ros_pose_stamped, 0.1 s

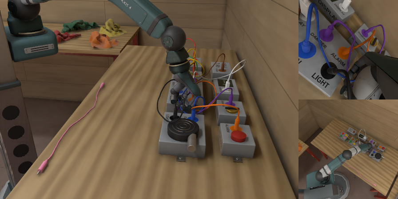R 328 -615 33, -31 20 -93, 61 -71 -36, 0, tips 18 37 106, 19 51 108, 7 44 64. Base. Camera -237 -1177 481, 54 70 -46, 79 -61 0
pose: {position: {x: 0.3285, y: -0.6148, z: 0.0327}, orientation: {x: -0.918, y: -0.349, z: 0.113, w: 0.152}}
gripper: {position: 0.0000}
thumb: {thumb_x: 0.0181, thumb_y: 0.0371, thumb_z: 0.1062}
index: {index_x: 0.0193, index_y: 0.0505, index_z: 0.1078}
middle: {middle_x: 0.0068, middle_y: 0.0436, middle_z: 0.0638}
base: {forward: 0.0000, left: 0.0000, turn_left: 0.000}

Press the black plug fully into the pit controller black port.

pose: {position: {x: 0.3317, y: -0.6231, z: 0.0344}, orientation: {x: -0.918, y: -0.349, z: 0.112, w: 0.152}}
thumb: {thumb_x: 0.0186, thumb_y: 0.0430, thumb_z: 0.1037}
index: {index_x: 0.0203, index_y: 0.0451, index_z: 0.1044}
middle: {middle_x: 0.0068, middle_y: 0.0446, middle_z: 0.0632}
base: {forward: -0.0002, left: 0.0000, turn_left: 0.000}
